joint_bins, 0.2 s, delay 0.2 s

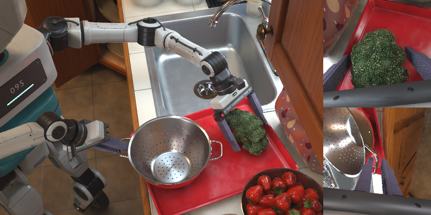R joints 122 23 -112 110 -75 37 -44, 447 76 298, 24 55 -80, -72 -45 -53, 19. L joints 73 48 -62 67 69 -63 7, 707 385 217, 59 -8 -80, -14 -99 0, 128. Torso joints 346. Camera 1023 -385 1287, -43 50 -75, 80 60 -7

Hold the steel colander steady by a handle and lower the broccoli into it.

128 128 128 128 128 128 129 22 128 128 128 127 128 128 127 239 128
